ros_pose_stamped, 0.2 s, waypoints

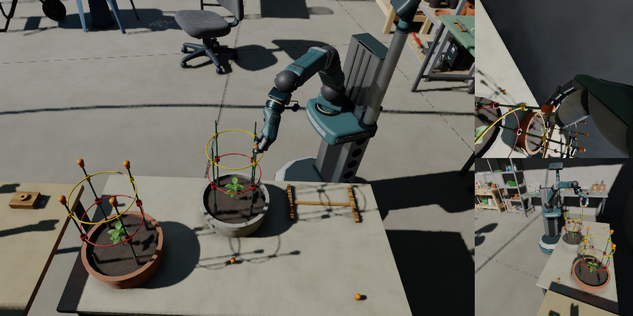R 620 429 1122, 47 -15 -87, 31 95 0, 12, tips 14 33 125, 25 58 126, 7 60 125. Base. Camera 940 1200 1911, -22 -67 -71, -96 29 2
pose: {position: {x: 0.6204, y: 0.4289, z: 1.1217}, orientation: {x: 0.153, y: 0.954, z: -0.040, w: 0.254}}
gripper: {position: 0.0118}
thumb: {thumb_x: 0.0141, thumb_y: 0.0326, thumb_z: 0.1246}
index: {index_x: 0.0245, index_y: 0.0585, index_z: 0.1257}
middle: {middle_x: 0.0070, middle_y: 0.0604, middle_z: 0.1250}
base: {forward: 0.0000, left: 0.0000, turn_left: 0.000}

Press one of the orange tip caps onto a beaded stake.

pose: {position: {x: 0.6201, y: 0.4282, z: 1.1275}, orientation: {x: 0.153, y: 0.954, z: -0.040, w: 0.254}}
gripper: {position: 0.0000}
thumb: {thumb_x: 0.0170, thumb_y: 0.0518, thumb_z: 0.1184}
index: {index_x: 0.0219, index_y: 0.0481, index_z: 0.1220}
middle: {middle_x: 0.0064, middle_y: 0.0527, middle_z: 0.1220}
